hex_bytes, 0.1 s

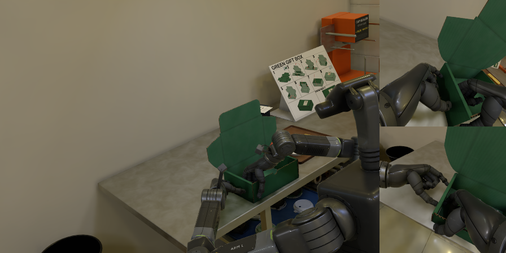R 98 886 1436, -23 91 -34, -67 10 74, 38, tips 16 12 124, 12 86 126, 6 44 70, -10 40 62, -21 39 56. L 40 865 1462, 70 45 55, 61 0 -79, 47, tips 10 -5 124, 14 -89 126, 6 -44 72, -10 -41 64, -21 -40 58. Base. Camera 914, -6 38 92, 99 14 0

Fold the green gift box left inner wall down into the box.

7F48427F28008008009408037ED7FB80080C8008008017EA80180C7F88018127F68037BB8098008008007EF800800800800800800800800800800800800800800800800800800
